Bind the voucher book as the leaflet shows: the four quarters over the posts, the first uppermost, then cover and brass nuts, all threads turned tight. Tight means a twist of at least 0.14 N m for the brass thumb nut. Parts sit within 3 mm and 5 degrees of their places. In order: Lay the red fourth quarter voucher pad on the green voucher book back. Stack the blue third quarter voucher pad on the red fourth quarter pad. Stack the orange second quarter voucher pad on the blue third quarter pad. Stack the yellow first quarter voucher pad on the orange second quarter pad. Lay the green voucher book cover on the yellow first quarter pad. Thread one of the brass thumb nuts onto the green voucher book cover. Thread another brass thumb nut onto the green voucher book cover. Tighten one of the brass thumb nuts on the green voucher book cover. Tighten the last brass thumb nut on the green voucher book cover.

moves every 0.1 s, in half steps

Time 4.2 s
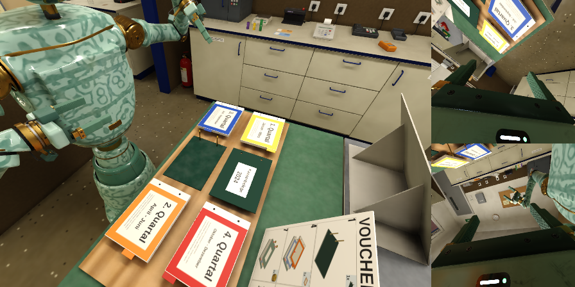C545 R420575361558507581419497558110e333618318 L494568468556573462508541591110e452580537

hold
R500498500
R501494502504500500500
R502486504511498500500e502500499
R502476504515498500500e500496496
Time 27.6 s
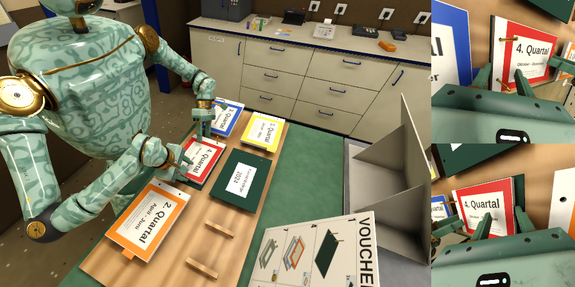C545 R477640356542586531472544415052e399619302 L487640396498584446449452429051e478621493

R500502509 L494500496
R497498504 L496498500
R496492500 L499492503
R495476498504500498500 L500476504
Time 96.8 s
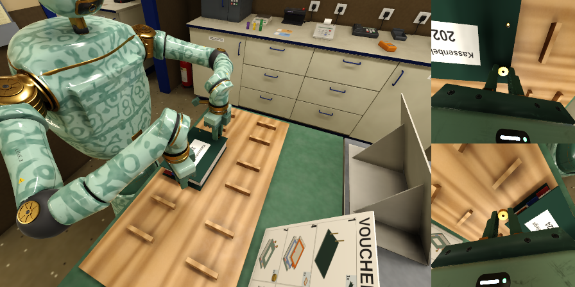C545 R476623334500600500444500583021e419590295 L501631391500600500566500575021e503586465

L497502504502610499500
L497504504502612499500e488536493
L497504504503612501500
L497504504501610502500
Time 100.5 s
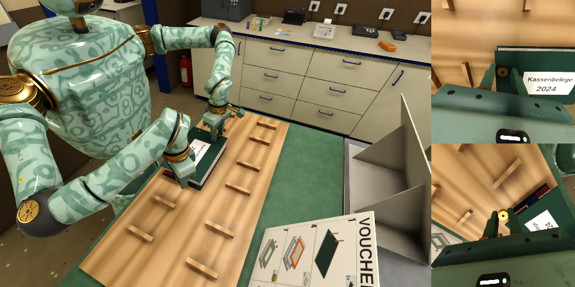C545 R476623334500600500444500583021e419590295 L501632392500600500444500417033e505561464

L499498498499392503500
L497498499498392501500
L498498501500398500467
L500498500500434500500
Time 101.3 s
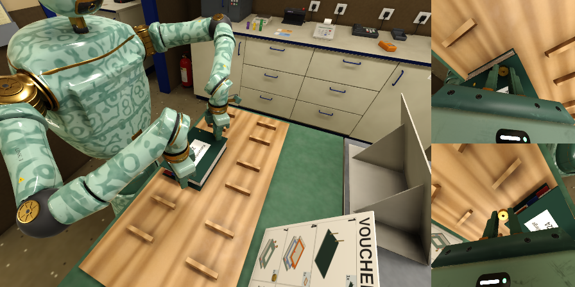C545 R476623334500600500444500583021e419590295 L501632392500600500532500405021e504554462

L500500500500544500500
L500500500500588500500
L500500500500604500500
L500500500499606498500
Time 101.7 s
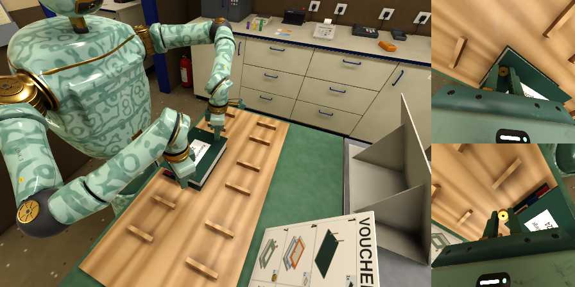C545 R476623334500600500444500583021e419590295 L501632392500600500482500402021e505558463

L500500500499606498500
L500500500500606500500
L500500500500606500500
L498500501500604500500
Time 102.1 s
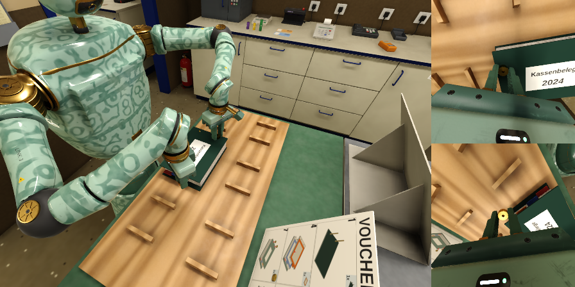C545 R476623334500600500444500583021e419590295 L501632392500600500417500444021e505564464

L498500501499604498500
L498500501499606498500
L498500501500604500500
L498502501502604499500
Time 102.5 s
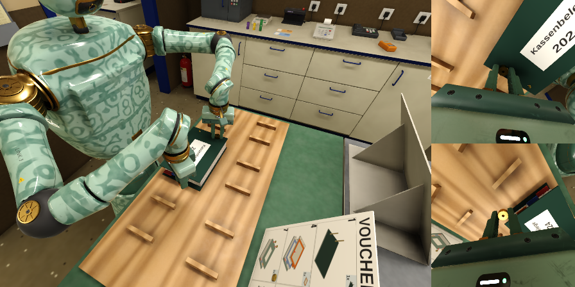C545 R476623334500600500444500583021e419590295 L501632392499600500402499519021e505570465

L498502501502604499500e498534501
L498502501500606500500
L496502502500604500500
L497502504500604500500
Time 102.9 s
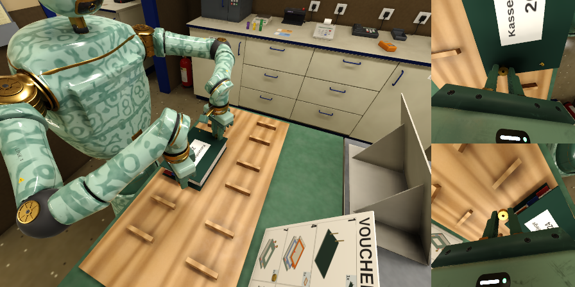C545 R476623334500600500444500583021e419590295 L501632392500600500444500583021e505576465

L497502504500606500500
L497502504500606500500
L497502504500604500500
L497502504500604500500
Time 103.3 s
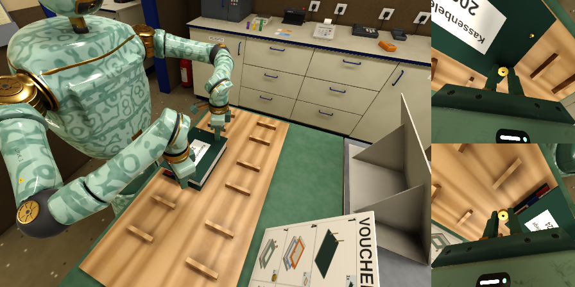C545 R476623334500600500444500583021e419590295 L501632391500600500518500598021e504582465

L497502504502606499500e494534496
L497502504502598499500
L497502504501564502500
L499502503501524502500
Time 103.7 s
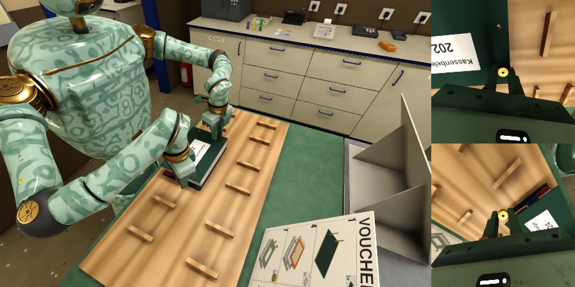C545 R476623334500600500443500582021e419590295 L501632392500600500574500568021e503587464

hold
hold
L499502503500532500500
L499502503500558500500
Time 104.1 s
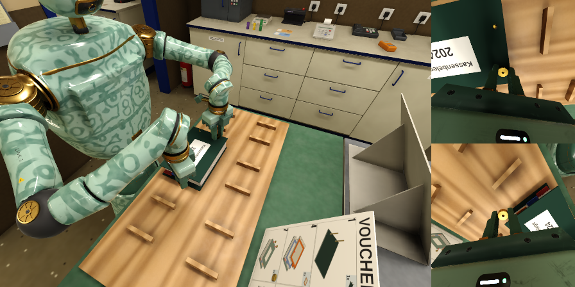C545 R476623334500600500444500583021e419590295 L501632392500600500581500559021e503588464

L499502503502542499500
L499502503500516500500
hold
hold
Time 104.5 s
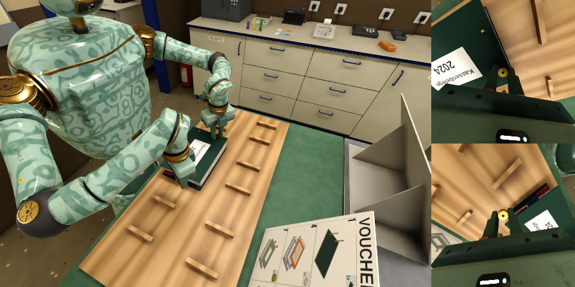C545 R476623334500600500444500583021e419590295 L501632392500600500590500543020e502589464

L498502501502502499523
hold
L500502500500500500500
hold
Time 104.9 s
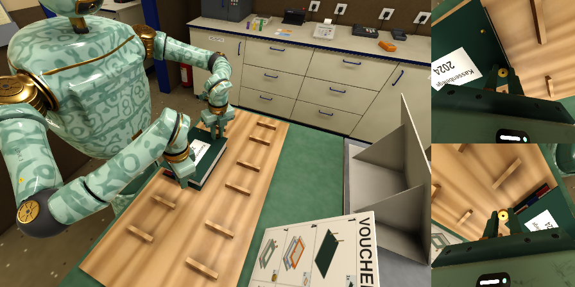C545 R476623334500600500444500583021e419590295 L501632392500600500590500543020e502589464

hold
hold
L498500501
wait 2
L498494501
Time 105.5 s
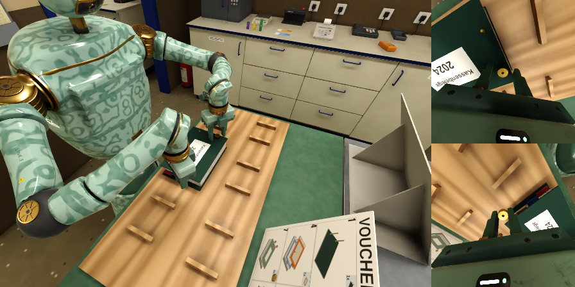C545 R476623334500600500444500583021e419590295 L501632392500600500590500543043e502589464

L499488503
L502472508499494498500
L508458516496486495516
L518454538489468492500
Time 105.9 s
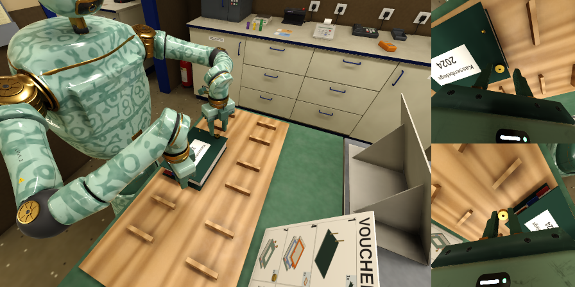C545 R476623334500600500444500583021e419590295 L502625394503600498587499549059e503585466

R499500503 L528460560483452488500
R501498517500496500500 L536470576477440489500
R503498534500490500500 L542476584473434489500e472504615
R507498561499484498500 L542482589471432490500
